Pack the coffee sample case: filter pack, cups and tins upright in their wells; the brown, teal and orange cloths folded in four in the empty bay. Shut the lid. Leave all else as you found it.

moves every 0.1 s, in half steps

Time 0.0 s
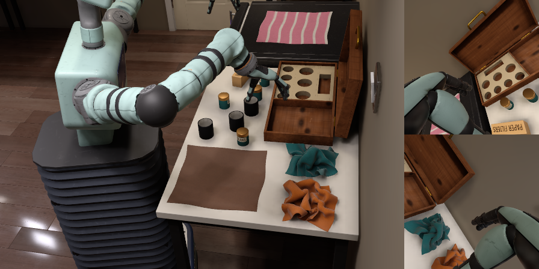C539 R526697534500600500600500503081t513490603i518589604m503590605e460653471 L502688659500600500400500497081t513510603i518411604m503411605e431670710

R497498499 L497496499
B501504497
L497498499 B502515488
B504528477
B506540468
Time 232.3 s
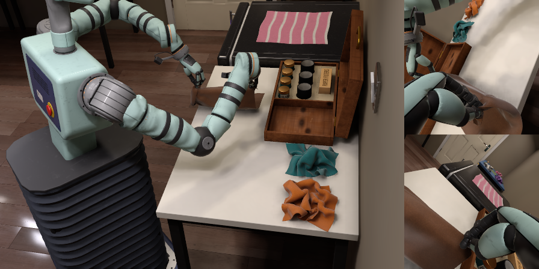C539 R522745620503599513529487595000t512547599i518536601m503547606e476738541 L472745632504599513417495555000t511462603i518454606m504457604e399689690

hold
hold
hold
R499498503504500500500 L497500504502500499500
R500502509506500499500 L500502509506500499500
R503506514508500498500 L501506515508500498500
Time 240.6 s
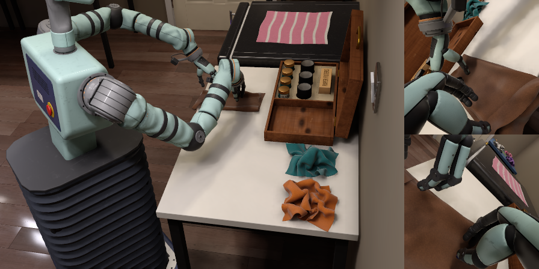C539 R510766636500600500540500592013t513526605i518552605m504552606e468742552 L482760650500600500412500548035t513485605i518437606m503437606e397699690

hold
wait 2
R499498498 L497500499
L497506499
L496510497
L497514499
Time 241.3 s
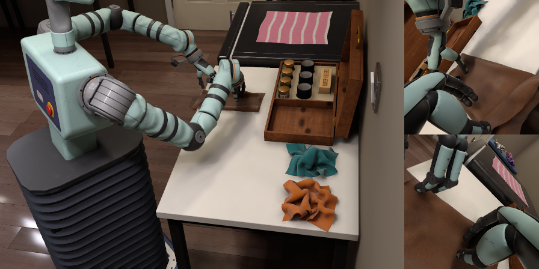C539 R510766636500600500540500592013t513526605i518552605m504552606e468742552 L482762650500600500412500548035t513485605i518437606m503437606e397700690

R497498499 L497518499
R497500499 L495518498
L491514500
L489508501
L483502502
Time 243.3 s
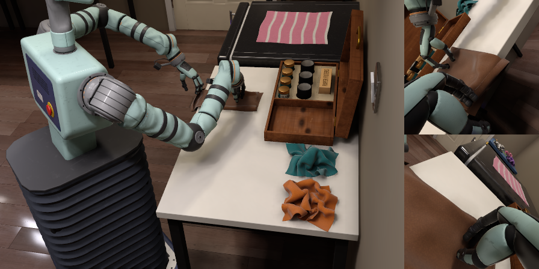C539 R509767636500600500540500592013t513526605i518552605m504552606e467742552 L465767657500600500412500548035t513485605i518437606m503437606e382700698

R499498498 L473482509
L472476507
R499498498 L474470507
L480466506
L486464503
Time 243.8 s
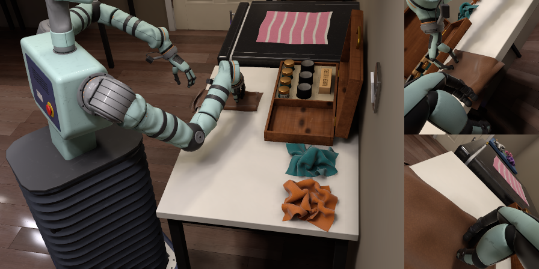C539 R510768636500600500540500592013t513526605i518552605m504552606e467742552 L458760660500600500412500548035t513485605i518437606m503437606e375695701

R499498498 L491464500
R499500498 L495472498
L497480499
hold
hold
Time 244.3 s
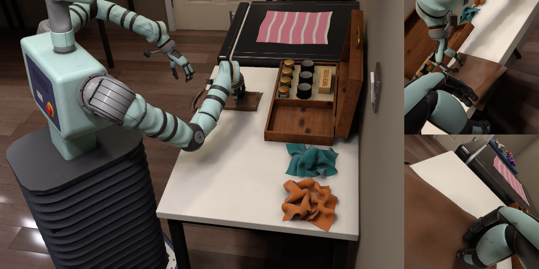C539 R510768636500600500540500592013t513526605i518552605m504552606e467742552 L457755660500600500412500548035t513485605i518437606m503437606e373691702

hold
R499498498
R499500498
hold
L500498496
hold
L499496498
Rm500500499
R498498496t500499500i500502500m499502499
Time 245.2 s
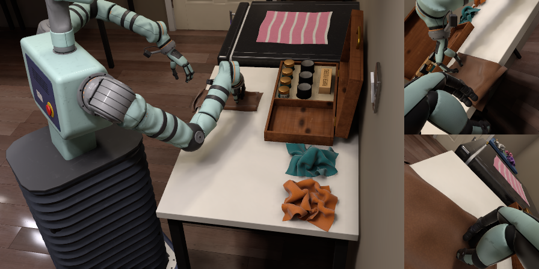C539 R510768636500600500540500592013t513526605i518552605m504552605e467742552 L457755660500600500412500548035t513485605i518437606m503437606e374691702

R498492496
R499486498t500497500i500503500m500503500
R499478498t500496500i500503500m500503501
R498472496t500497500
R495468494t500496500i500504500m500504500
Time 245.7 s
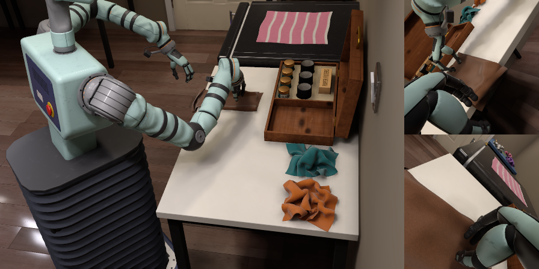C539 R510765636500600500540500592020t513523605i518555605m503555605e468742552 L458755660500600500412500548035t513485605i518437606m503437606e374691702

R493466490500502500500t500498500i500502500m500502500
R485464483504504498500t500495500i500505500m500505500
R477464478508508498500t500498500i500502500m500502500
R475466473508510498500t500494500i500506500m500506500
R475468473507508496500t500498500i500502500m500502500
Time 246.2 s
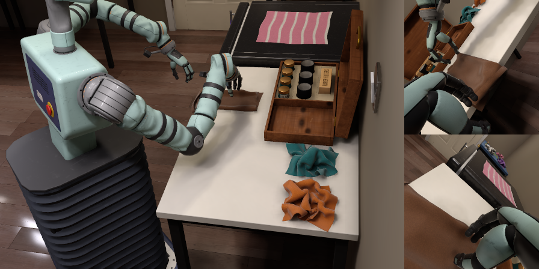C539 R505756632502600505545495589030t512518605i518561605m503561605e466744549 L457755660500600500412500548035t513485605i518437606m503437606e374691702

R480474479505506497500t500495500i500505500m500505500
R486482485504504498500i500503500
hold
R498496496
R499496498
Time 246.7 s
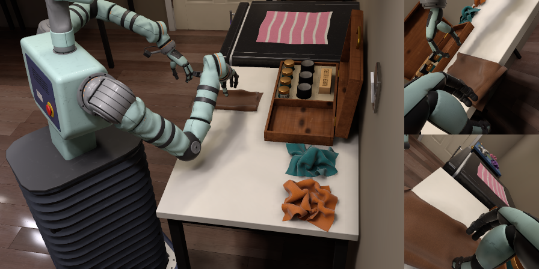C539 R502752629504600508548491587039t512514605i518565605m503566605e464747547 L458755660500600500412500548035t513485605i518437606m503437606e374691702

hold
hold
B500505495
B500513485
B501522474
B501531465
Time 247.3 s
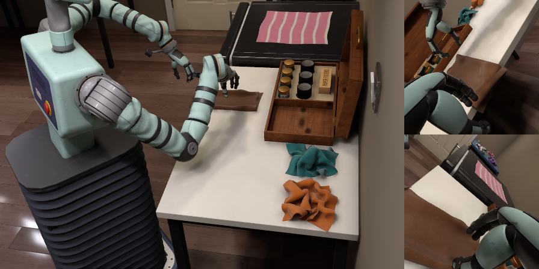C539 R502752626504600508552491585039t512514605i518565605m503566605e460747547 L459755660500600500415500552035t513485605i518437606m503437606e377691706

B501540456
B502547447
B503554440
B504559434
B505562429
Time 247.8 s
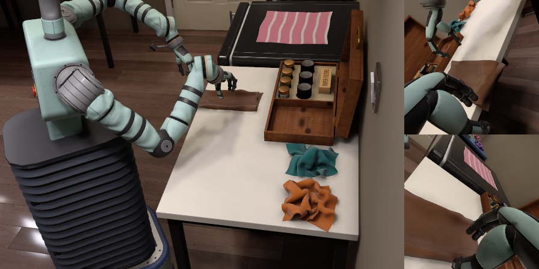C539 R498752623506600506568491572039t512514605i518565605m503566605e441747554 L463755665500600500427500569035t513485605i518437606m503437606e393691727

B505565426
B504567425
B505567424
B505566426
B504563429
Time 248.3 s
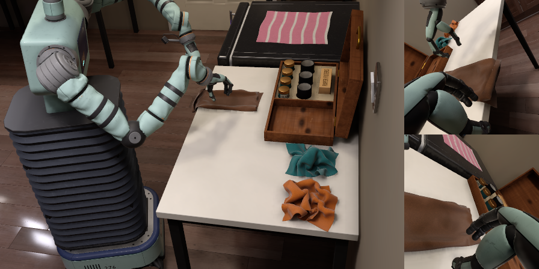C539 R492752620507600504586491550039t512514605i518565605m503566605e418746569 L471755670500600500450500587035t513485605i518437606m503437606e421691748

B504559433
B503554439
B503548446
B502541454
B501533463
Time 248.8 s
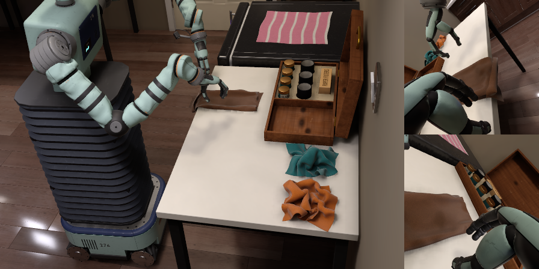C539 R488752618508600502595492529039t512514605i518565605m503566605e403747585 L478755671500600500471500596035t513485605i518437606m503437606e447691759

B501524472
B501515483
hold
hold
hold
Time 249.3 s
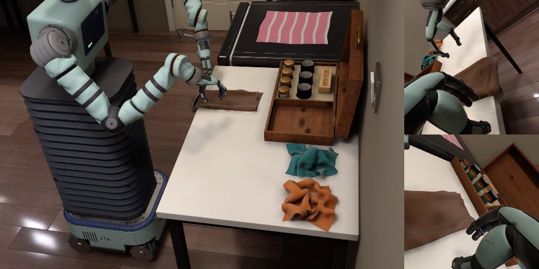C539 R487752617508600502597492524039t512514605i518565605m503566605e400747589 L480755671500600500476500597035t513485605i518437606m503437606e454691761

hold
hold
hold
hold
hold
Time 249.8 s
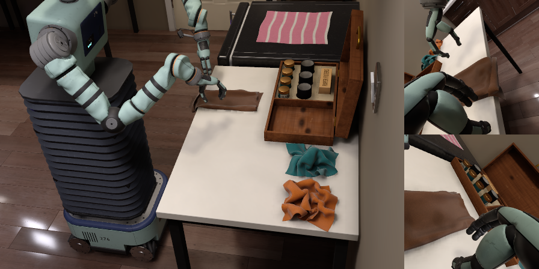C539 R487752617508600502597492524039t512514605i518565605m503566605e400747590 L480755671500600500476500597035t513485605i518437606m503437606e454691761

hold
R495498503 L495498498496496497500i500499500
R490500507501500497500m500499500 L489500497493492495500t500501500i500498500m500499500
R486502512 L484500495489486492500
R481504516501502497500i500499500 L478502493486482491500t500502500m500498500
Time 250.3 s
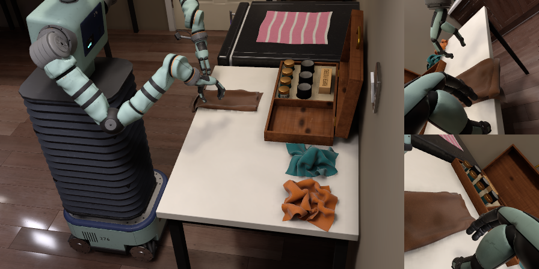C539 R485752618509600502597490524039t512513605i518565605m503565605e399748590 L478756670504600495470506595037t513485605i518436606m503436606e452693763

R481504519502502495500 L476504492484480490500
R481504519t500501500e486508494 L475504490483478489500t500502500i499498500
R481506519501500497500e486506494 L477504489482478487500
R481506519503500496500e484510504 L477504489482478487500t500502500i500498500m500498500
R479506520502502495500e481512507 L477504489482478487500
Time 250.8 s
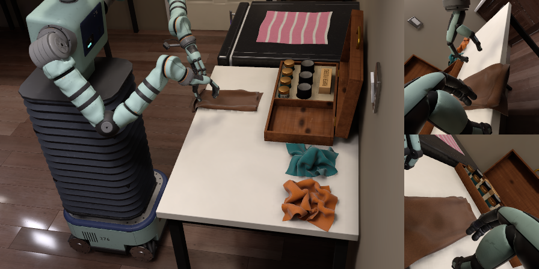C539 R480755624513599503596486523038t512514605i518565605m503565605e394751591 L473757667516597481453525585041t513487605i517434606m503434606e445708768

R480506517t500501500 L477504489482478487500t500502500i500498500
R481506519501500497500i500499500m500499500 L477504489483478489500
R481506519502500495500e486506494 L477506489483478489500t500502500i500498500m500498500
R480506517e485506492 L477506489482478487500
R480506517501502497500t500501500 L477506489482478487500t500502500
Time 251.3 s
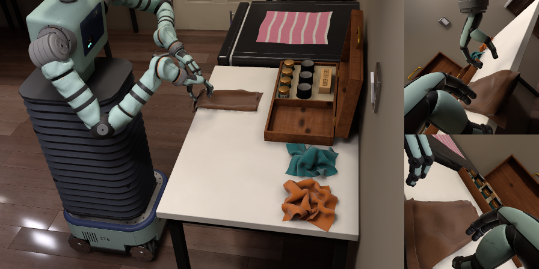C539 R475757629517598504596482521037t512515605i518564605m503564605e389754591 L467759664532590470441544567046t512490605i518432606m503431606e433729767

R481504519503502496500 L477504489484480486500i500499500
R482504518502500495500 L477504489485480488500m500499500
R487504514 L482502491489484492500
R490502507 L488500495493490495500
R495500503
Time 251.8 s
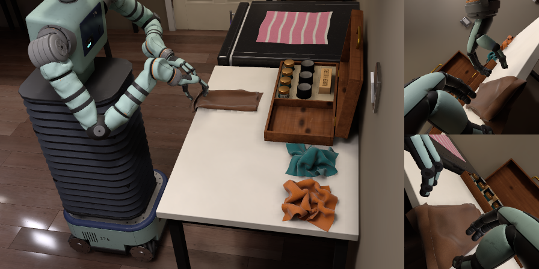C539 R472759633520598504596479521036t513515605i518564605m503564605e385756593 L463759662544582465435557551048t512491605i518431606m503430606e419744763

L497500499499498498500
hold
hold
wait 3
L500496500
hold
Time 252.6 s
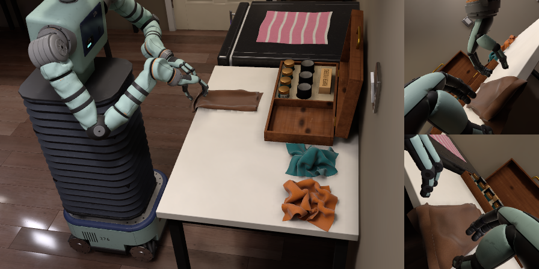C539 R472759634520598504596479521036t513515605i518564605m503564605e385756593 L463760662545582465435557550048t512491605i518431606m503430606e419744763

hold
hold
R496500500502500495500t500499500i500501500m500501500 L499500498499500498500t500501500i500499500m500499500
R494502501502500490500t500497500i500503500m500502500 L502504495t500503500i500497500m500498500
R492506502503500485500t500496500m500503500 L504506491498502496500m500498500
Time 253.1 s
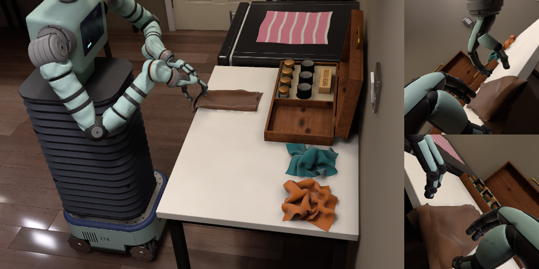C539 R471760634525597505594474520039t513514605i518565605m503565605e383756592 L464761661546581464436558550051t512492605i518429606m503429606e418745762

R490510503505500479500t500497500 L506508490495502494500m500498500
R488512504506500477500t500495500i500504500m500504500 L508510489495500494500t500503500i500497500m500497500
R487512505505500475500t500498500i500502500m500502500 L508510489495500494500m500497500
R487512505505500475500t500494500i500506500m500506500 L508510489495500494500t500504500i500497500m500496500e500506491
R488512504505500475500t500498500i500502500m500502500 L508510489496500493500i500497500
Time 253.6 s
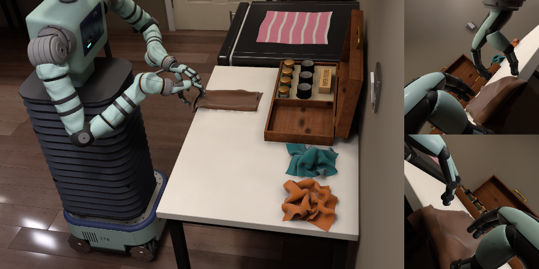C539 R469763635546588510586453519050t512508605i518571605m503571605e371759589 L466764658551577460440564547059t512496605i518425606m503425606e417747760

R489514505505500475500t500493500i500507500m500507500 L509510491496500493500t500504500i500497500m500497500
R489514505507500474500t500498500i500502500m500502500 L509510491495500494500i500497500m500497500
R488514506507500474500t500493500i500507500m500507500 L508510489495500494500t500504500i500497500m500497500
R489514505506500477500t500497500i500502500m500502500 L510510488495500496500i500497500m500497500
R493516504505500479500t500493500i500506500m501506500 L511514490497500495500t500503500i500497500m500497500
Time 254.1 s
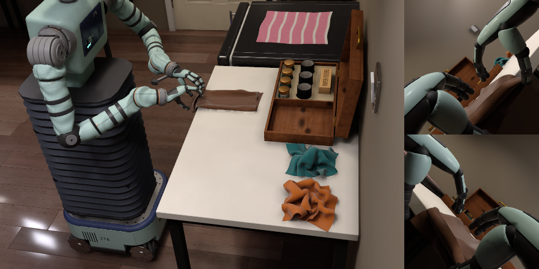C539 R467768637565575514573433515062t512502605i518577606m503577605e358761593 L470768655555572457443569545068t512501605i518420606m503421606e416749757

R499520503503500483500 L512518492497500495500
R509524500502500490500 L517522494
R518524495 L520524494
R524514494 L522514495
R524502494 L524502494e520494490
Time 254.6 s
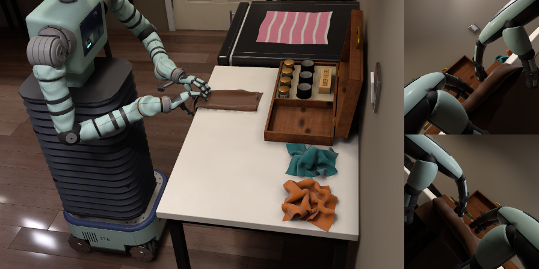C539 R472773636569570515569429515071t512497605i518581606m504581605e357762597 L476773653556571456445571544071t512503605i518419606m503419606e416751753

R521496494 L524496494e522492491
R521494494 L521496496e518494491
R512492496 L510492497e512496496
R500488500 L497488499t501499500i500501500m500501500
R490486503t501504501i500498500m500498500 L492486502t501496501
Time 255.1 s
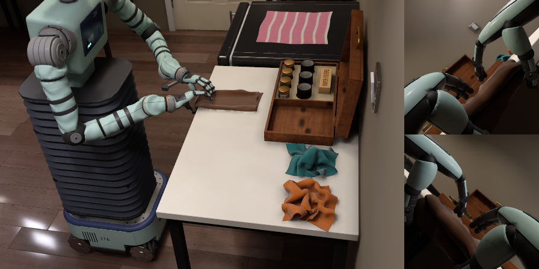C539 R475772635569570515569429515071t512497605i518581606m504581605e362762596 L479772652556571456445571544070t513502605i518419606m503419606e419749752

R486488503t501501500i500499500m500499500 L488488504t500499500
R486488503501500502500t500503500i500498500 L486488503501500502500t500497500i500501500
R487488502499500503500t500508501i500495501m500497500 L486488503t500492501i500505501m500503500
R489488501499500503500t500501500i500499500m500498500 L487486502501500502500t500500499i500501500m500500499
R489488501499500503500t500504500i500497500m500497500 L490486503504500503500t500494500i500504500m500503499
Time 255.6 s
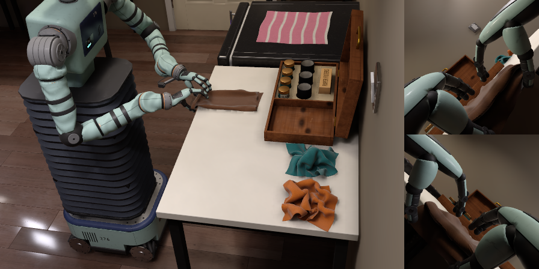C539 R472769636568572515570431515062t513503605i518577606m504578605e360762595 L476769653555572457443569545063t513497605i518423606m503421605e419749754

R489484501500500504500t500497499i500501499 L490486503504500503500t500503499i500498499m500502500
R492484502499500507500t500501499i500497499m500496500e511496481 L492484502503500505500t500498499i500502499m500505500
R497484499497500508500t500501500i500497500 L497484499504500507500t500499500i500503500
R501488497497500511500t500503500i500496500m500496500 L502488499506500508500t500497500i500505500m500504500
R502490499498500510500t500504500i500496500m500499500 L502492499506500508500t500493500i500504500
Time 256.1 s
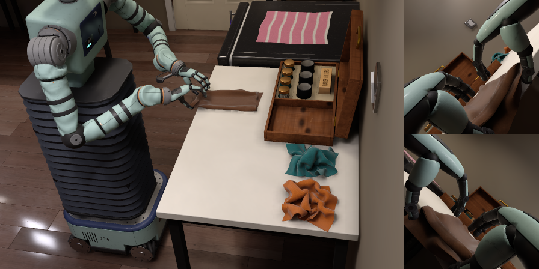C539 R471766636562577513576437516056t513504605i518573605m504573605e363761591 L475767654550577461439564548055t513494605i518427605m503427605e422747755

R501494502498500505500t500511500i500492500m500497500 L502492499505500506500t500488500i500507500m500504500
R498496501499500503500t500502500i500500501m500499500 Lt500498500i500501500m500501500
Ri500502500 Lt500504500i500499500
hold
hold
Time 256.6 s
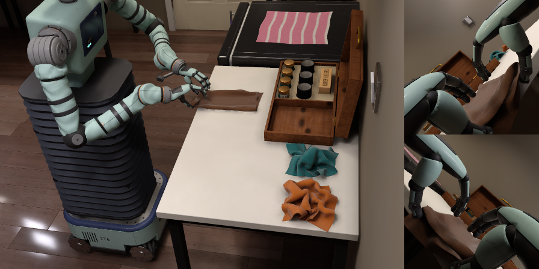C539 R471766636560579513577438516051t513508605i518571605m504572605e364760590 L475766654548579462438561549052t513493605i518428605m503428605e424745755

R500496500
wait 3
Rt500499500 L498496501
hold
hold
L495496503
L490494507t500499500i500501500
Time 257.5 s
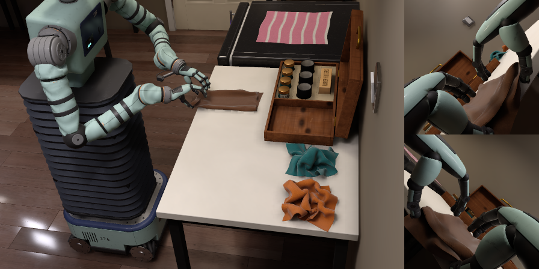C539 R471766636560579513577438516052t513507605i518572605m504572605e364760590 L475766654548579462438561549053t513493605i518428605m503428605e424745755

L487490509
L487484509504500503500t500497500i500503500m500503500
L494478505505502506500t500496500m500501500
L503474501507506510500t500489500i500507500m500504500
L507472496511506512500t500496500i500504500m500504500
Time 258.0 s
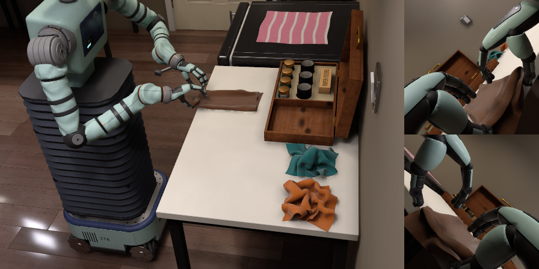C539 R471766636560579513577438516052t513507605i518572605m504572605e364760590 L473762656544582464436557552045t513489605i518432605m503430605e427742757

L510474493511506512500t500495500i500504500m500503500e548464493
L512480489511506512500t501486497i500510498m500507499e546464490
L513486486511506512500t500496500i500505500m500504500e541468483
L516492483511504512500m500505500e539472480
L518496482511504512500t500501500i500500501m500500501
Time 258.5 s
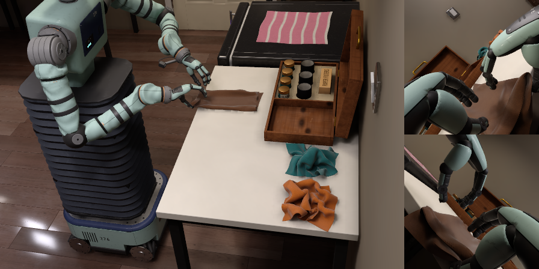C539 R471766636560579513577438516052t513507605i518572605m504572605e364760590 L477758653533590471434544560027t513479604i518441605m503437605e439733753

L519498479513504512500t501489497i500507498m500503499
L520498478513506512500t500497500i500505500m500504500
L520498478511506512500t499499501m500505500
L519498481511504512500t499501502i500502501
L516500483511504512500t499498501i500503500m500504500
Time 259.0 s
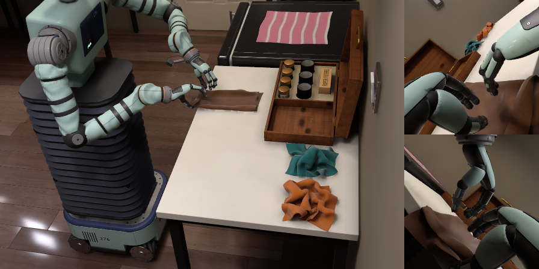C539 R471766636560579513577438516052t513507605i518572605m504572605e364760590 L483759647520596481432528568020t513476604i518445605m503442605e448726745

L513502486511504512500t500497500i500503500m500505500
L511506490508502507500m500505500
L507510492505500504500t500495498i500503499m500501499
L505514493505500504500t501490497i500506498m500501499
L504516495504500503500t500501500i500501500m500500501
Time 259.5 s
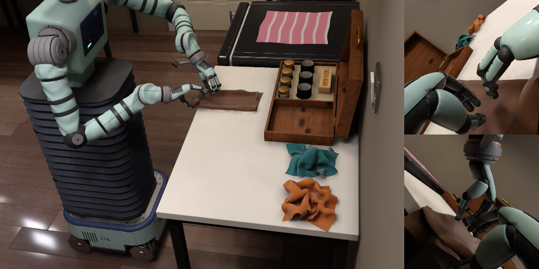C539 R471766636560579513577438516052t513507605i518572605m504572605e364760590 L486762644512598488432517571009t513470603i518450604m503447604e451723740

L504516498504500503500t500498500i500501500m500502500
L501514497504500503500t499504502i500497502m500501501
L501508497t500500501i499500500m500501500
L502504499501500502500t500503501i500499500m500501500
hold
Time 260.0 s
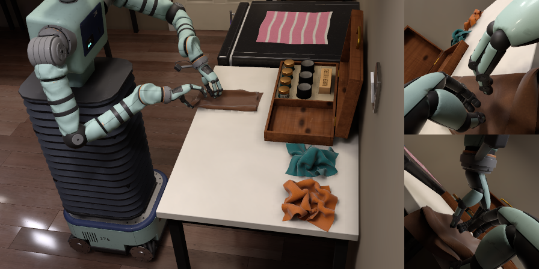C539 R471766636560579513577438516052t513507605i518572605m504572605e364760590 L487766644510599490431514571009t513471604i517450605m504448605e452724738

L497498499
hold
hold
hold
L498500501
L498504501
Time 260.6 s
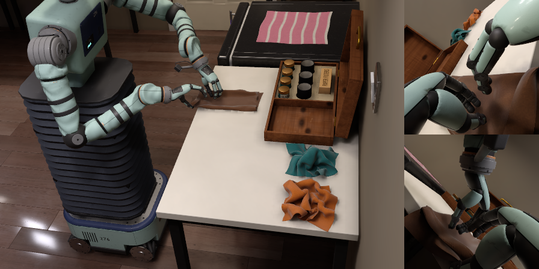C539 R471766636560579513577438516052t513507605i518572605m504572605e364760590 L487767644510599490431514571011t513473605i518449605m504449605e451724737

hold
L500502500
L500502500
L498504501
hold
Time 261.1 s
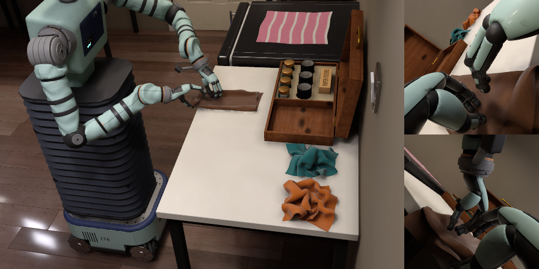C539 R471766636560579513577438516052t513507605i518572605m504572605e364760590 L487768644510599490431514571011t513472604i518449605m504449605e451724737

L500506500
hold
L499508498
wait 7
R499498498t500501500i500498500m500499500
R497500499t500506500i500495500m500497500
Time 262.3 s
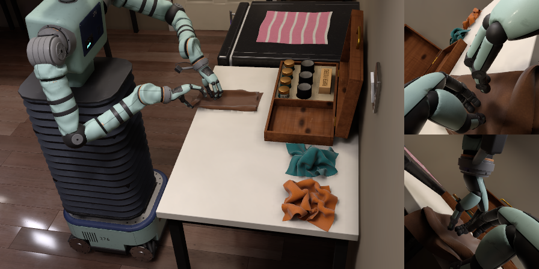C539 R471766636560579513577438516051t513507605i518571605m504571605e364760590 L487768643509599490431514571010t512472604i518449605m504449605e451724737

R497500499t500504500i500497500
R496500497499500503500t500507500i500495500m500497500 Lt501502500
R496500497t500500499i500498500 Lt501502501
R496500497t500504500i500495500m500495500
R495500498499500503500t500503500m500495500
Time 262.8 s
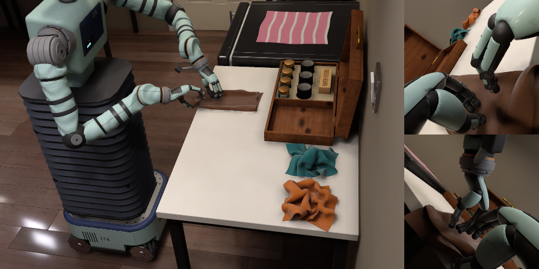C539 R470767635559580512578439516040t513513605i518565605m504566605e364760590 L487768643509599490431514571010t512472604i518449605m504449605e451724737

R495500498t500507499i500496499m500498499
R496500497t501517497i500489498m500495499
R496502497501500502500t500503500i500496500m499495500
R495502498t500502501i500497501
R495500498t499500501i500498501m500496500
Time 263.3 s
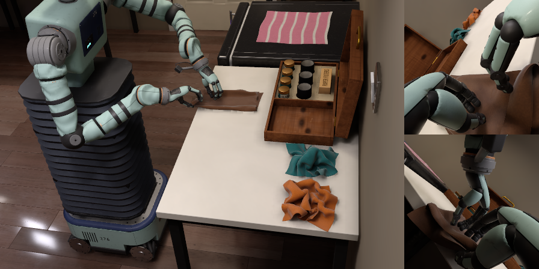C539 R469768635558581513579441516025t513521604i518558605m503560605e363760589 L487768643509599490431514571010t512472605i518449605m504449605e451724737

R495500498m500495500
R495502498t500504500i500495500m500495500 Lt501503500
R495502498t500504500i500496500m500496500
R495500498i500495500m500495500 Lt501503501
R495500498t500504500i500496500m500495500
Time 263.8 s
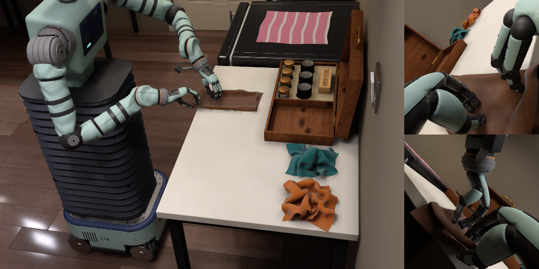C539 R467768635558581513579441516013t513526604i518551605m503553605e361760589 L487768643510599490431514571011t512472604i518449605m504449605e451724737

Rm500499500
R497500499t501514495i500491496m500496498
Rt502523490i499484493m500493496 Lt502503501
Rt502521490m500492497
Rt502518492i499488495m501495498
Rt502517492
Rt502516493
